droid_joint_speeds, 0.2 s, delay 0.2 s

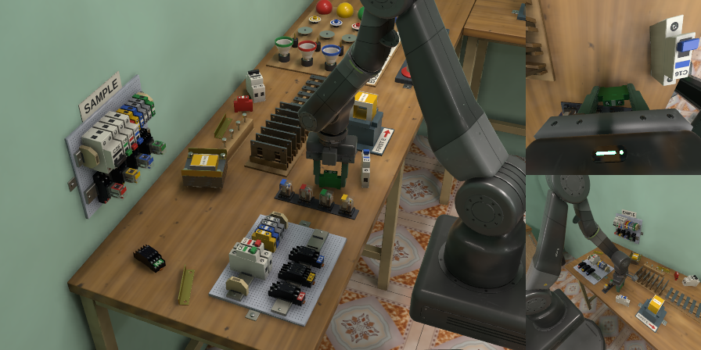R joints 14 41 106 0 33 -115, 433 -164 27, 0 0 -100, -98 -18 0, 51. Torso joints 465. Base. Camera 62 1037 1058, 32 -71 -63, -92 -39 -3

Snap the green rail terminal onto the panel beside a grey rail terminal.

[-0.14, -0.51, -0.14, 0.00, 0.65, 0.18, 0.63, -0.001, 0.000, 0.000, 0.00]
